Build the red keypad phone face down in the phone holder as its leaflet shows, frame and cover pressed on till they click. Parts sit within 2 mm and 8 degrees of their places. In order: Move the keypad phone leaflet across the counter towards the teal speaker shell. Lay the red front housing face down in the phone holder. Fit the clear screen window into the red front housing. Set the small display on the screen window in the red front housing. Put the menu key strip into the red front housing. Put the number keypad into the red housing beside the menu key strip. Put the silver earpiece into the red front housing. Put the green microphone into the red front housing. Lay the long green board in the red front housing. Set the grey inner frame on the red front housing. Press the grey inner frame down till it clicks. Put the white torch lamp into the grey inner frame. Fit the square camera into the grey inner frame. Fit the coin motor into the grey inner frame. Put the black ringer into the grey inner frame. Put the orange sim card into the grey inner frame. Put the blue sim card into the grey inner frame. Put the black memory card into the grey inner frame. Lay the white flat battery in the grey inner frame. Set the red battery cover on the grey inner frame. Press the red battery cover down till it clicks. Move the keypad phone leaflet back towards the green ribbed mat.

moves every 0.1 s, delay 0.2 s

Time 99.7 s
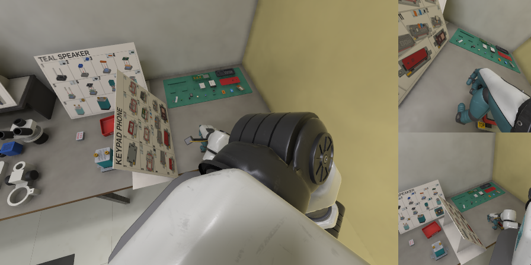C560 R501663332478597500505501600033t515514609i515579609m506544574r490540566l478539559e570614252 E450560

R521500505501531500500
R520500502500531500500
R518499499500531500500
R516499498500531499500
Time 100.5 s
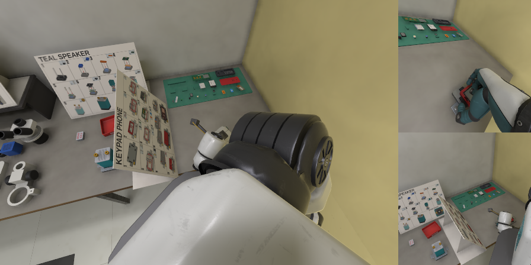C560 R518663334486597519581500559033t515514609i515579609m506544574r490540566l478539559e558620250 E450560

R512502496499527500500
R509504497499521500500
R505504498500512499500
R501502500500505499500
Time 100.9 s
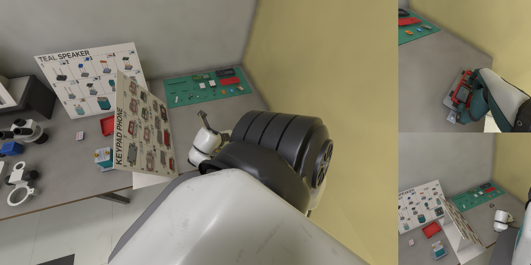C560 R524664332493597522597501525033t515514609i515579609m506544574r490540566l478539559e555623255 E450560

R499501500
hold
hold
hold
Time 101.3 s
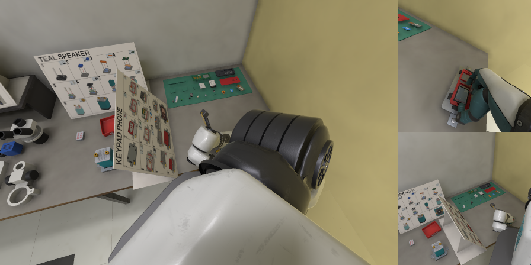C560 R525665332495597522598501520033t515514609i515579609m506544574r490540566l478539559e555623256 E450560

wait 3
R498503501500499500500
R498506502500497500500
R498507502
R499505501
R499503500
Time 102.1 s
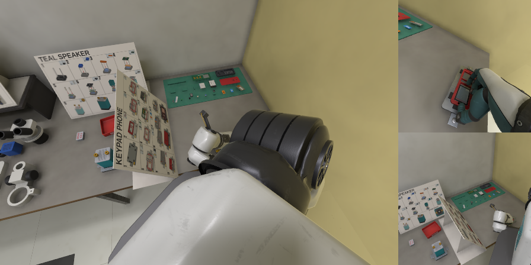C560 R525667332494597522597501523033t515514609i515579609m506544574r490540566l478539559e555623256 E450560

Rt501499501
R499501500499500500500
R499501500
hold
